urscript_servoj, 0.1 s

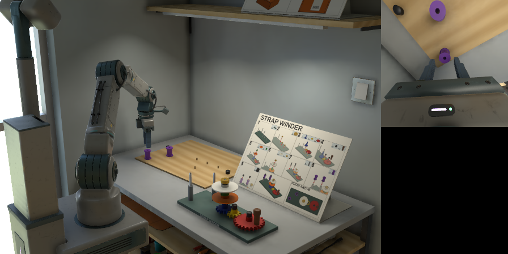R joints -50 42 -14 80 10 59 57, 509 395 81, 0 0 -100, -38 -93 0, 44. Torso joints 485. Base. Camera -577 -1307 793, 59 75 -30, 79 -62 -1
servoj([-0.8703, 0.7337, -0.2364, 1.3996, 0.1826, 1.0280, 0.9863])
rq_move(153)
set_torso([0.485])
set_base([0.000, 0.000, 0.0000])

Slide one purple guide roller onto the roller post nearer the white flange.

servoj([-0.8680, 0.7444, -0.2335, 1.4088, 0.1852, 1.0083, 0.9830])
set_base([0.000, 0.000, 0.0001])
